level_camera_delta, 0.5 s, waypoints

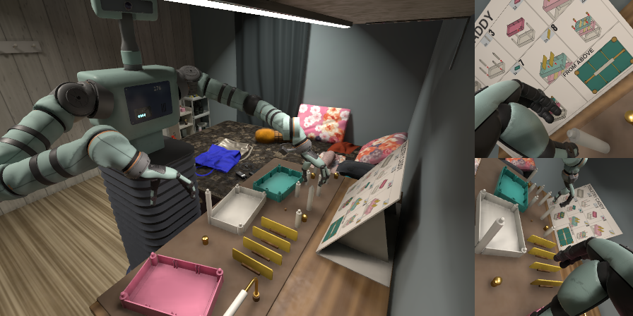R -176 353 493, 8 100 3, 96 -9 28, 81, tips 13 -10 103, 18 89 104, 3 90 105. L 258 439 698, 0 100 0, -88 0 48, 38, tips 13 -14 104, 18 -65 106, 3 -64 105. Base. Camera 1374, -1 44 90, 100 2 0

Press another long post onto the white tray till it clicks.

R500500500 L499539499500500500487t500494500i500509500m500506500 B500500500
